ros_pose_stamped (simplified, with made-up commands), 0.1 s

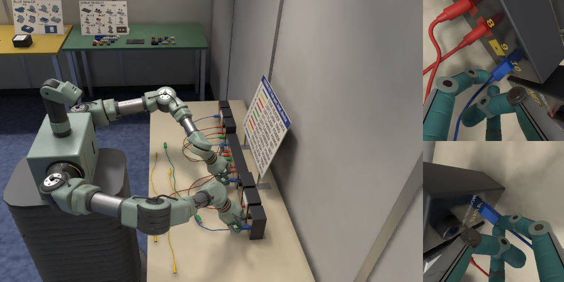R 674 -224 56, 53 5 -85, -85 5 -53, 21, tips 0 28 102, 8 12 145, -6 12 145. L 666 46 51, 55 2 -84, 84 -5 55, 24, tips 0 -28 102, 13 -8 146, -14 -8 147. Base. Camera 400 -1068 1127, 13 79 -60, 99 -13 4
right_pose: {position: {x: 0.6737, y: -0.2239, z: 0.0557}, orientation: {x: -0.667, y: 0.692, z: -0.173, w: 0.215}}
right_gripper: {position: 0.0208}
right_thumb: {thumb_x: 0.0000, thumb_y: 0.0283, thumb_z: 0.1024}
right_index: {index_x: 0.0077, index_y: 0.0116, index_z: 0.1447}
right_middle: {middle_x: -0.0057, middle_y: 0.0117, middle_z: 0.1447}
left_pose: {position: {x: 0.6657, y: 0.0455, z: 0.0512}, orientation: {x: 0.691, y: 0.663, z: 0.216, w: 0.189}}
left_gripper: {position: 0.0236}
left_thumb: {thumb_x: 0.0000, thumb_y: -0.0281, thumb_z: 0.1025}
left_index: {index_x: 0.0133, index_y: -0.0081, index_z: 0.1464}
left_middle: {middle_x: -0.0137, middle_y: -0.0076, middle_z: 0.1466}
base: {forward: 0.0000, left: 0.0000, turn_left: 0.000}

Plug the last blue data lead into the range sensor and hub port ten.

right_pose: {position: {x: 0.6850, y: -0.2244, z: 0.0565}, orientation: {x: -0.666, y: 0.689, z: -0.179, w: 0.221}}
right_gripper: {position: 0.0079}
right_thumb: {thumb_x: 0.0000, thumb_y: 0.0281, thumb_z: 0.1018}
right_index: {index_x: -0.0013, index_y: 0.0016, index_z: 0.1385}
right_middle: {middle_x: 0.0032, middle_y: 0.0013, middle_z: 0.1387}
left_pose: {position: {x: 0.6670, y: 0.0454, z: 0.0500}, orientation: {x: 0.692, y: 0.663, z: 0.215, w: 0.189}}
left_gripper: {position: 0.0240}
left_index: {index_x: 0.0138, index_y: -0.0077, index_z: 0.1457}
left_middle: {middle_x: -0.0136, middle_y: -0.0076, middle_z: 0.1466}
base: {forward: 0.0002, left: 0.0000, turn_left: 0.000}
